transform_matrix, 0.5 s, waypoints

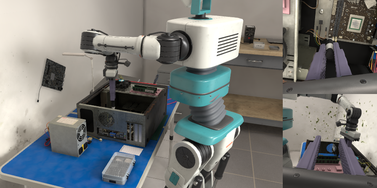R 448 -223 352, -23 97 1, 97 23 0, 42. L 493 122 158, 0 0 -100, -65 76 0, 17. Base. Camera -555 1032 739, 63 -68 -38, -73 -68 1
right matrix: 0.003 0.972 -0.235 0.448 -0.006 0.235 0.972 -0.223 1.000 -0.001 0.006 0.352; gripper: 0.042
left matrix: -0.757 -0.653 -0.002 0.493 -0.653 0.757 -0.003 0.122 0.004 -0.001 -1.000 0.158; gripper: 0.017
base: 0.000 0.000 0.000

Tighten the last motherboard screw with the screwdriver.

right matrix: 0.002 0.972 -0.235 0.448 -0.006 0.235 0.972 -0.223 1.000 0.000 0.006 0.353
left matrix: 0.196 -0.981 0.001 0.493 -0.981 -0.196 -0.002 0.122 0.002 0.000 -1.000 0.158; gripper: 0.000
